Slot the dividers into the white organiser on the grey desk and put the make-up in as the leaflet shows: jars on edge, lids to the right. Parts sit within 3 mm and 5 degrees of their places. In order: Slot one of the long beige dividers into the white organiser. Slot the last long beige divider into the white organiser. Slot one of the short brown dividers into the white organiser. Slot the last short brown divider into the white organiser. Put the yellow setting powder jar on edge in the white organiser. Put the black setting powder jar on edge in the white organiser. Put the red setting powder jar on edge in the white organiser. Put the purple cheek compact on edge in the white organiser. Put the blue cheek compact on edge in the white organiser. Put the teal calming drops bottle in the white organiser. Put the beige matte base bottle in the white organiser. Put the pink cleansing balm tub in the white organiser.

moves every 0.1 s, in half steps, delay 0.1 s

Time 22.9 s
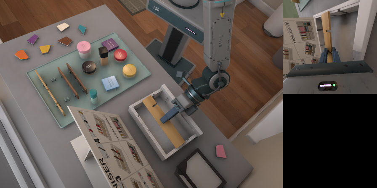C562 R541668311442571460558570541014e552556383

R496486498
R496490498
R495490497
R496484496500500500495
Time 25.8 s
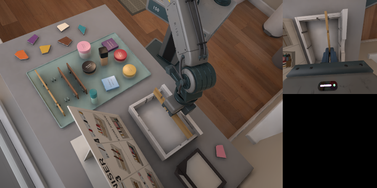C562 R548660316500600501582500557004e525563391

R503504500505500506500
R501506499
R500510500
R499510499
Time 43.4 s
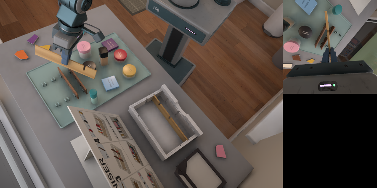C562 R457646350477595479481474405004e515542421

R555500484504464510500
R555498484502464511500
R555500484502464511500
R555500486502464511500
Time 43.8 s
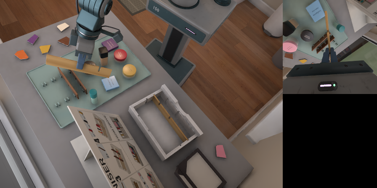C562 R468646347475593474509475404004e521538422

R555500486504464510500
R556498485504464510500
R555500484502464511500
R555500484504464510500
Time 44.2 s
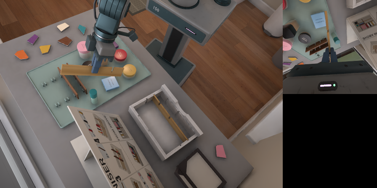C562 R480646344476592469537479410004e525535422

R555500486505464509500
R555500486507462507500e504494504
R555500486509462508500e500498503
R553500488509464508500e501498501
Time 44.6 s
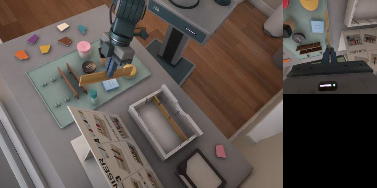C562 R492646340479592466563486423004e528533422

R553502488508464506500
R555502489508464506500
R555502489511464506500
R555500486511464506500
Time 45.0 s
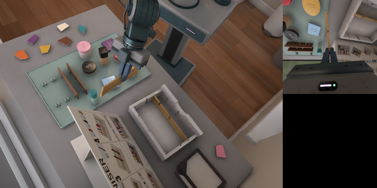C562 R504646338483593467582495443004e529533422

R555500486509464508500
R552502486508464506500
R551502485508464506500
R548506479511464504500
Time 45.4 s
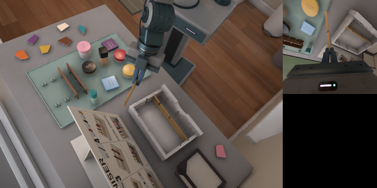C562 R516646335487594470594502467004e530533420

R544508474513464502500
R539512468514464501500
R536514465514464501500
R535516464514464501500
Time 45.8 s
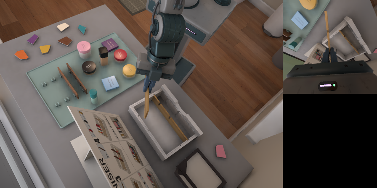C562 R525648329493597476600506495004e526538415

R535514464514464501500
R535514464514466501500
R533514465514466501500e489548454
R535514464514464501500
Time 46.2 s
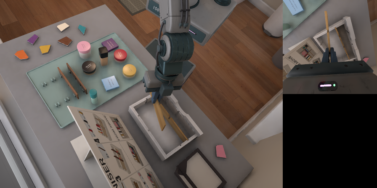C562 R533651321498599486597505522004e523547406

R532514464514464501500
R532516464513466502500
R532518467513468502500
R523526477510476502500
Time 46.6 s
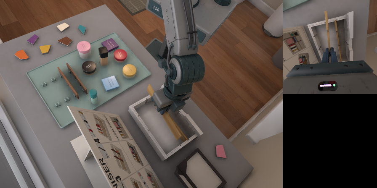C562 R540655313500600496588502548004e523558395

R512536487506488500500
R503528495501496499500
hold
hold
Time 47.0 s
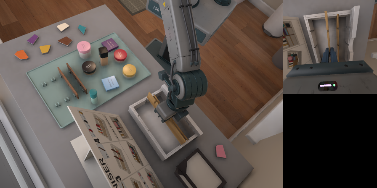C562 R542661310500600500583500555004e525565389

hold
R500500500
R499500501501498501500
R500500503503498503500
R501504501505500503500
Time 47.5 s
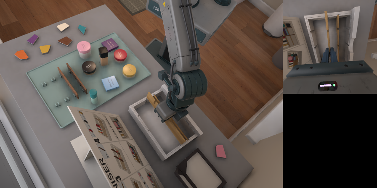C562 R542661311500600501583500556004e525565389

R501508499507500505500
R501510499
R500510500
R500508500
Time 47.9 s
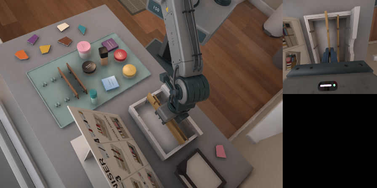C562 R542663311497600504583500556004e527567387

R502508496
R502510496
R500510500496500498500
R500510503495500497500
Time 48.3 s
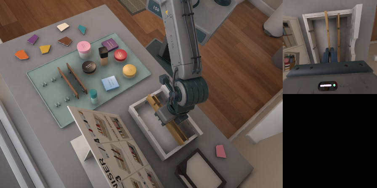C562 R542665310497600504583500556004e527568386

R500510503496500496500
R499512501497500497500
R499512501
R499510501
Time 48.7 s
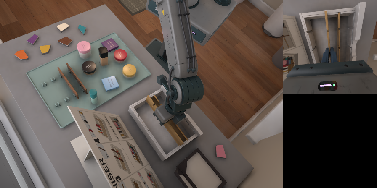C562 R542667311500600501583500556004e526568387

R499510501
R499512501
R499512501
R499510501
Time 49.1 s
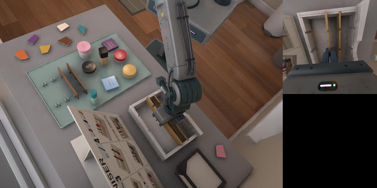C562 R542670311500600501583500556004e525569387

R500510500e494510500
R500512500
R500512500
R500510500
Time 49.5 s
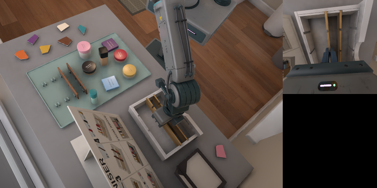C562 R542672311500600501583500556004e525571386

R499510501
R499510501
R499510501
R499506501
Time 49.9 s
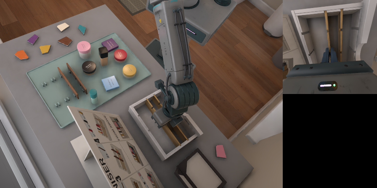C562 R542674311500600501583500556004e525572385

hold
hold
R500500500
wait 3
R500500500500500500514
R500500500500500500509
hold
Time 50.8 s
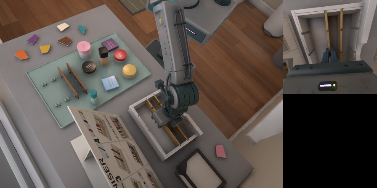C562 R542674311500600501583500556017e525573385

hold
hold
hold
R497474503
R491450511497500500500
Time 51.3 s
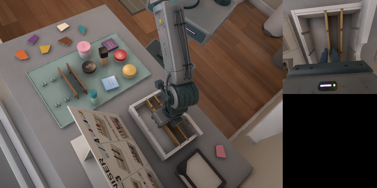C562 R542674311500600501583500556013e525573385

R472448532487498503500
R451460554478496509500
R435468565474496510500
R431472567474494510505e476426588
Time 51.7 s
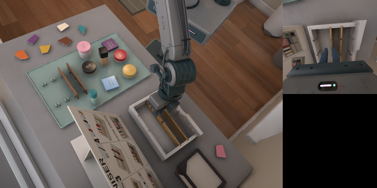C562 R534664319496599489582510557013e522560395

R424478562480496510500e478444581
R418484559485498508507e482458567
R412492554491500508500e482472556
R406496548497502508500
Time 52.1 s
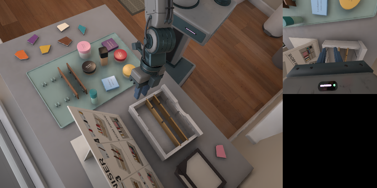C562 R517659332490596474579524556025e517547413

R403500548502502506500
R405500549505502503500
R406500548507502502500
R405500544510502499504
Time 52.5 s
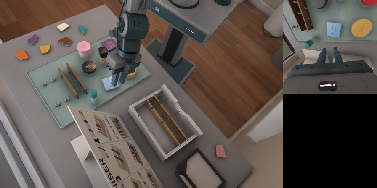C562 R497659343486596476579526556025e511545423

R403500538514500495500e445538535
R402500531519498491497e442552528
R402498522521498487500e445562511
R408496514522498486500e454566496
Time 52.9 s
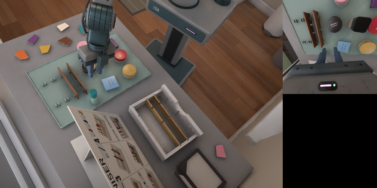C562 R476659350491599487580515559026e500552430

R423498509518496487500e467558484
R443498508513498491500e480544483
R471498504507500496500
hold
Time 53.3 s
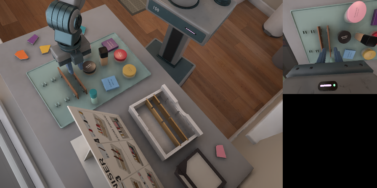C562 R461658352500600499579501561026e492565428

hold
hold
R502528496500498500500
R503556492
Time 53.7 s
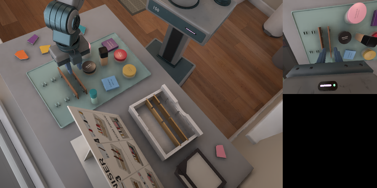C562 R461659352500600499579501561026e492566428

R505560490
R505548493500500500500
R503542497
R500538497
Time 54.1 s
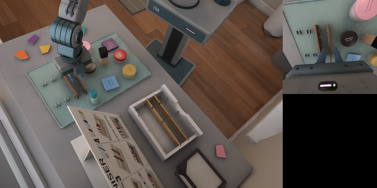C562 R462671351500600500579500562026e491572424

R500522497
hold
hold
R500500500500500500474
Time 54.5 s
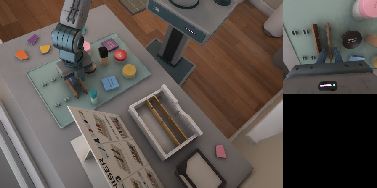C562 R462675350500600500579500562026e490575423

hold
hold
hold
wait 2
R500470500
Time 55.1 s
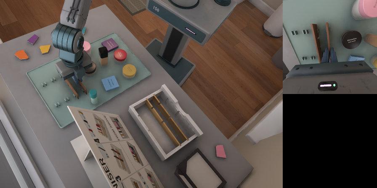C562 R462675350500600500579500562004e490575423

R503440503501498501500
R518434514497492505500
R535448525491486511500e517432546
R551462522488480513500
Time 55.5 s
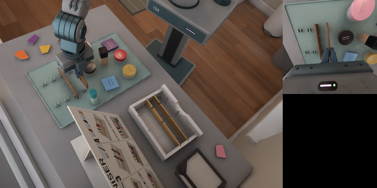C562 R464664352497600498576504565004e492567426

R562476512488474513500
R568488493489468512500
R570492476492466512500
R572492466494466511500
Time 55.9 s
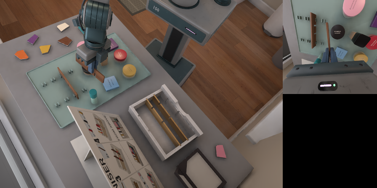C562 R478659353488599487560517578004e498554433

R572492463494464511500e521484484
R570492465492464509500
R569494466492466509500
R570492465494466511500
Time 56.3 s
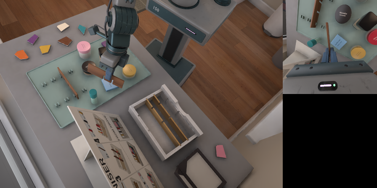C562 R493658345485597478536526590004e503549429

R573492465494466511500
R573494468498464507500
R573494468504464504500
R573494468507464502500e502516472
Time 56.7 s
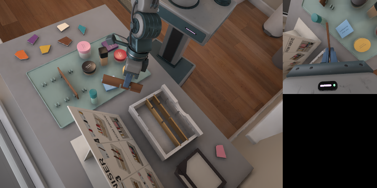C562 R509656338485595472509529595004e509546424

R574494469510464502500e500520470
R573494468510464502500e504520465
R569494463510466502500e505522461
R565494462513468499500e503532455
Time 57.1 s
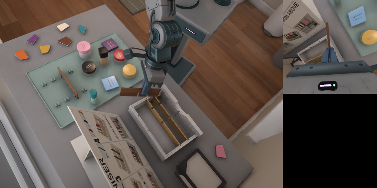C562 R525655331491597475482523596004e510550417

R559494458517468498500
R554494455521468497500
R551494452521470497500
R551492452521472497500
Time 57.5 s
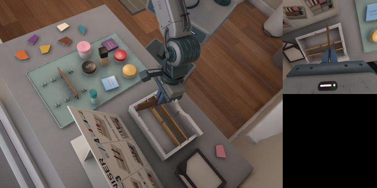C562 R537654321497599488460510591004e511558406

R547496456520472498500
R532514469513480499500
R515530484506490500500
R504524496
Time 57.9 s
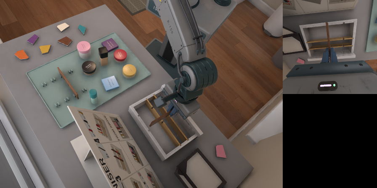C562 R546655313500600500444500583004e518568393

hold
hold
hold
R500506500496500504500
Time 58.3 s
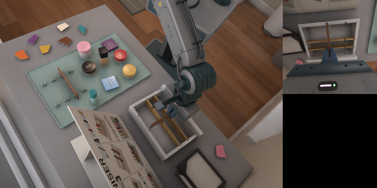C562 R546657313499600500444500583004e518570391

R500514500492502509500
R500518503
R500520500
R500514500e495512497
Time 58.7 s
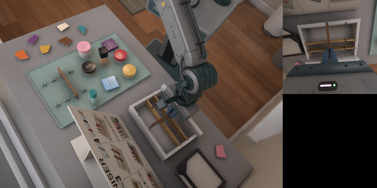C562 R546660313495600497445500583004e519568391

hold
hold
hold
hold
R500502500499498501500
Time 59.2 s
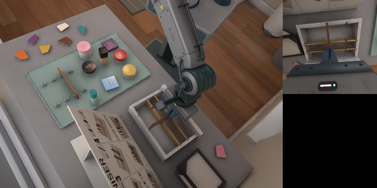C562 R546662313495600497445500583004e519570391

R500506500
R500508500
R500510500
R503510503
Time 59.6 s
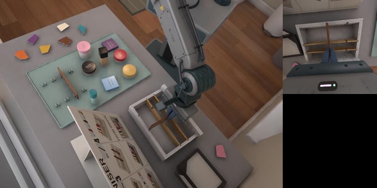C562 R546663313495600496444500583004e519570391

R504510504
R501508501503500497500
R499510501506498495500
R497512500506498495500
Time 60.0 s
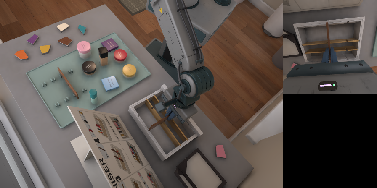C562 R546665313496600497444500583004e518571390

R497512500503500495500
R497512500502500496500
R497510500
R499510501
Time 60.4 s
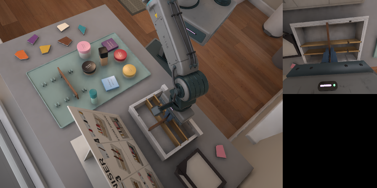C562 R546667313500600499444501583004e517575389

R499512501
R499512501
R499512501
R499512501
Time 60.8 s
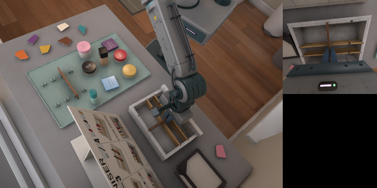C562 R546670313500600499444501583004e517576389

R499512501
R499512501
R499512501
R499512501
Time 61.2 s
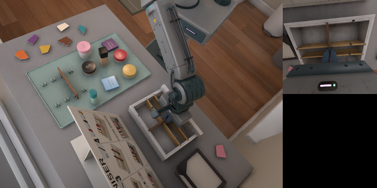C562 R546672313500600499444501583004e517577388

R499512501
R499512501
R499512501
hold
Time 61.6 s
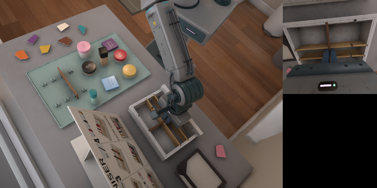C562 R546674313500600500444501583004e517578388

hold
R500500500500500500500
hold
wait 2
R500500500500500500514
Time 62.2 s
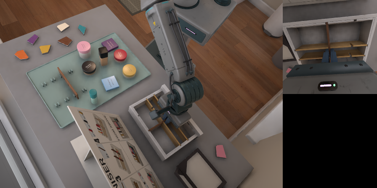C562 R546674313500600500444501583004e517578388

R500500500500500500509
hold
hold
hold
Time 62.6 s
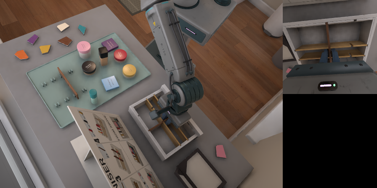C562 R546674313500600500444500583013e517578388

hold
R497474503
R491452508499502501500
R476454521491512502500
R461470532483522502500
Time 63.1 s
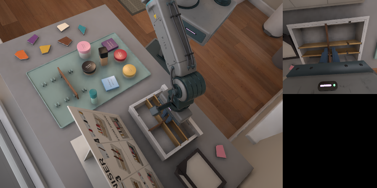C562 R545668314500600498445501584013e517575390

R449478539480526502500
R446478542479528503500e473444566
R446480542479528503500
R444480542479528503505
